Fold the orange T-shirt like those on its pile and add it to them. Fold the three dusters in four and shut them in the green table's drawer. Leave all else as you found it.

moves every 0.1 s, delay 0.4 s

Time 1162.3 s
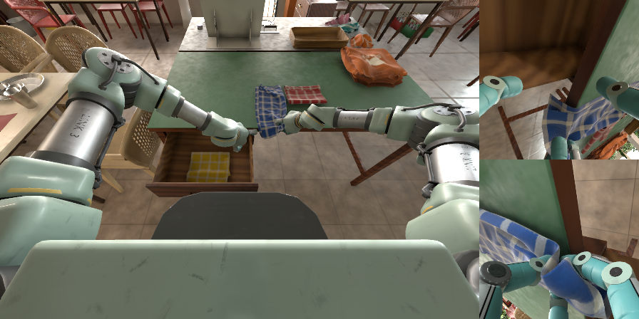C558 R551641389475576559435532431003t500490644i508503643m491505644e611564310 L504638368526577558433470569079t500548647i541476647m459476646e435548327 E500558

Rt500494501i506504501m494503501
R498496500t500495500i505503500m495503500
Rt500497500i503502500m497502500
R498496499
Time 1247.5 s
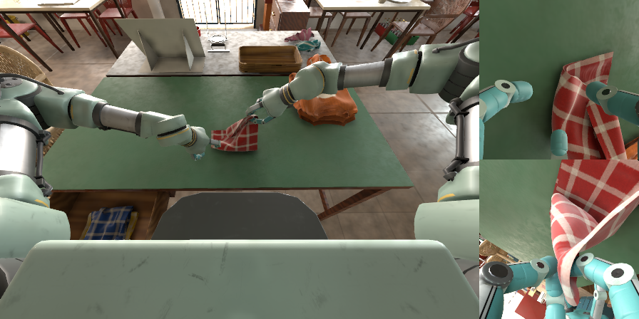C558 R511605365434572522485515402000t500491644i507506643m494499642e604535315 L469626344515588545449468580059t500538647i533481647m467481647e395550312 E500558

L500499499
hold
hold
B497501500
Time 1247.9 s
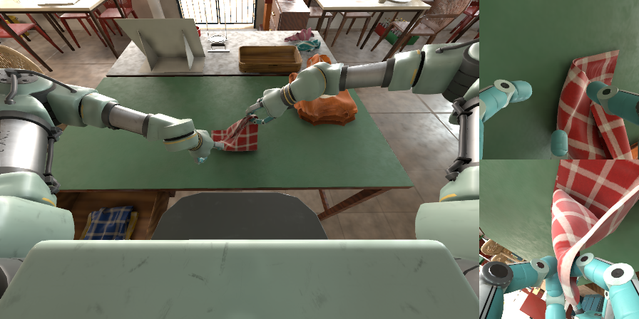C558 R511604364433571522483514403000t500491644i507506643m494499642e604535315 L471626342511588546446467577060t500538647i533481647m467481647e399550314 E500558

B490503500
B479506500
B468510501
B457513501
B449515501
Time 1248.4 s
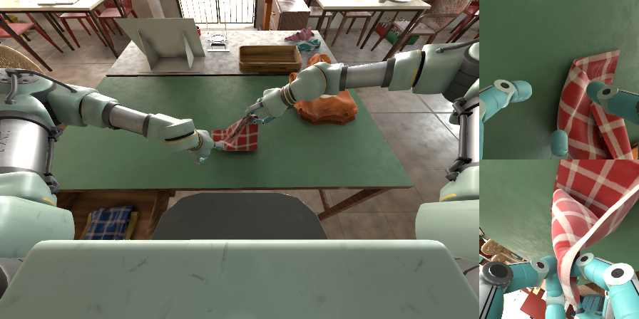C558 R511604364433571522483514403000t500491644i507506643m494499642e604535314 L471626341511588546446467577060t500538647i533481647m467481647e399550314 E500558

B442517501
B438518502
B436519502
B436519502
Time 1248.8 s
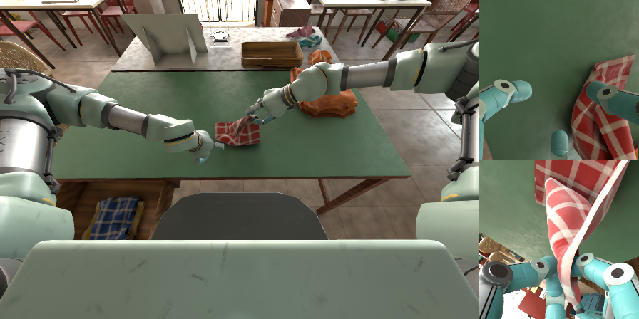C558 R511604363433570522483514403000t500491644i507506643m494499642e605534316 L471626340511588546446467577060t500538647i533481647m467481647e399549316 E500558

B437519501
B441518501
B446516501
B454514501
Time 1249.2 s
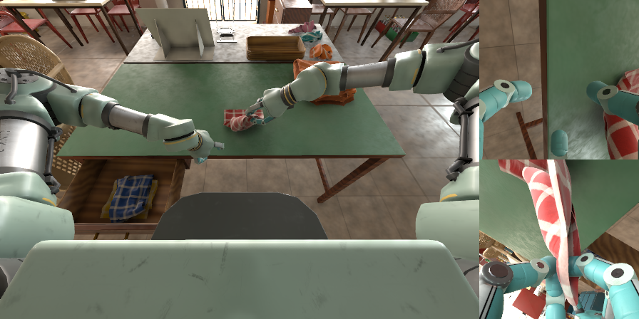C558 R511604364433571522483514403000t500491644i507506643m494499642e606534318 L471626342511588546446467577060t500538647i533481647m467481647e400550318 E500558

B463511501
B474508501
B484504500
hold
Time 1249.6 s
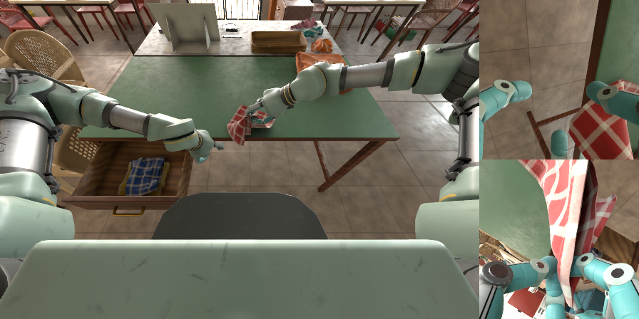C558 R511604365433571523483515403000t500491644i507506643m494499642e606535319 L472626342512588546446467577060t500538647i533481647m467481647e400550318 E500558

hold
hold
hold
hold
